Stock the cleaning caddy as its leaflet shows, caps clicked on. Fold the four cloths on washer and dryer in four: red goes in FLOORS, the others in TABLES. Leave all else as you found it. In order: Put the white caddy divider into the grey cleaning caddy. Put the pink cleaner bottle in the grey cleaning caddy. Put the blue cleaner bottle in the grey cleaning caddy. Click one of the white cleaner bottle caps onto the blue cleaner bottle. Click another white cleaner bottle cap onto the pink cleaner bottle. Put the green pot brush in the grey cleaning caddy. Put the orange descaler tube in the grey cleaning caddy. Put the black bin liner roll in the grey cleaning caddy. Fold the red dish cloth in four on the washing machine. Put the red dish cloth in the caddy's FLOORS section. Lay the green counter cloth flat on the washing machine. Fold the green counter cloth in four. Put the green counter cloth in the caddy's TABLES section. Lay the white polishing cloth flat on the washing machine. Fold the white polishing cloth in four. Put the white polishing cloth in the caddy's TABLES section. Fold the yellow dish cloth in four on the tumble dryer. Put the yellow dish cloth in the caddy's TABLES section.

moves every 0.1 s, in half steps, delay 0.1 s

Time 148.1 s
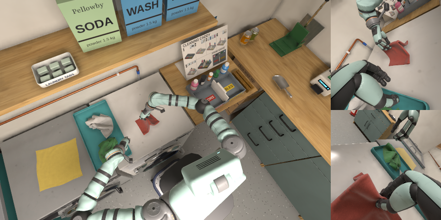C567 R478787356498600499420498440000t512528605i518541605m504540606e568739359 L454773307500600500484500401031t513482605i518439605m503439605e424716216

R502454500
R502454500
R504456499
R504454499
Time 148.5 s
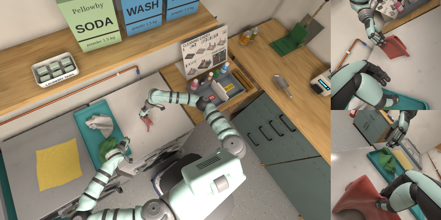C567 R478777356498600499420498440000t512528605i518541605m504540606e568734360 L454773307500600500484500401031t513482605i518439605m503439605e424716216

R504456499
R502472498
R502490498
hold
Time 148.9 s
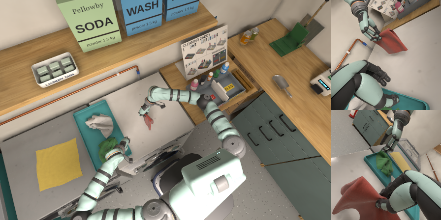C567 R479770356499600499420498440000t512528605i518541605m504540606e568730362 L454773307500600500484500401031t513482605i518439605m503439605e424716216

hold
hold
hold
hold
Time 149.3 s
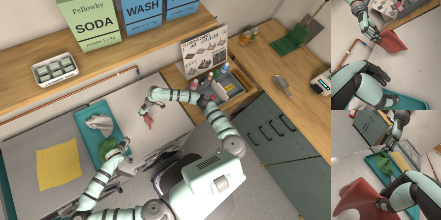C567 R478770356499600499420498440000t512528605i518541605m504540606e568730362 L454773307500600500484500401031t513482605i518439605m503439605e424716216

hold
hold
hold
hold
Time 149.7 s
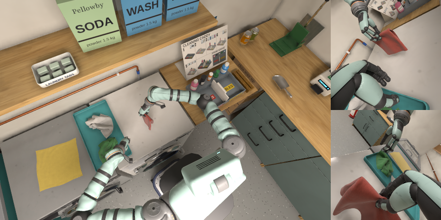C567 R478771356499600499420498440000t512528605i518541605m504540606e568730362 L454773307500600500484500401031t513482605i518439605m503439605e424716216

hold
hold
hold
hold
